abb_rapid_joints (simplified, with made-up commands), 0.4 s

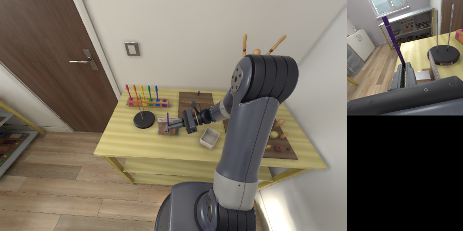R joints 2 38 108 70 82 -146, 387 199 138, -17 94 -31, 98 18 0, 6. Torso joints 441. Base. Head 4 50. Camera 18 159 662, 64 4 -77, 7 -100 0
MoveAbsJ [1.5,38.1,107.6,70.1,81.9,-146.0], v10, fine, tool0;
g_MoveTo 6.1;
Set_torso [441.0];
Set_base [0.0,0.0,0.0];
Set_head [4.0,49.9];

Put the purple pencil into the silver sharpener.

MoveAbsJ [1.5,38.7,107.7,70.2,81.6,-146.6], v20, fine, tool0;
g_MoveTo 0.0;
Set_base [0.0,0.1,0.0];
Set_head [4.0,49.7];
